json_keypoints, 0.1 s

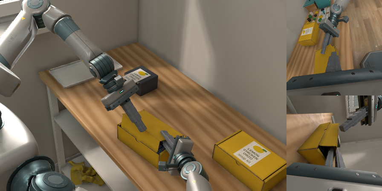R 592 -141 106, 40 89 -20, 37 4 93, 8. L 520 -99 156, 17 -63 -75, -98 -4 -19, 0. Base. Camera -185 -825 1034, 56 58 -59, 73 -68 3
{"right": {"points": [543.6, -248.8, 130.2, 586.4, -142.1, 93.1, 596.7, -140.8, 118.8]}, "left": {"points": [499.4, -23.0, 246.3, 510.2, -99.4, 153.8, 529.8, -98.6, 157.7]}, "base": [0.0, 0.0, 0.000]}

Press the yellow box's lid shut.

{"right": {"points": [544.0, -248.7, 129.5, 587.8, -141.9, 95.5, 595.4, -140.9, 114.3]}, "left": {"points": [542.6, -4.2, 246.3, 548.1, -81.1, 153.8, 568.1, -80.5, 156.7]}, "base": [0.1, 0.0, 0.000]}
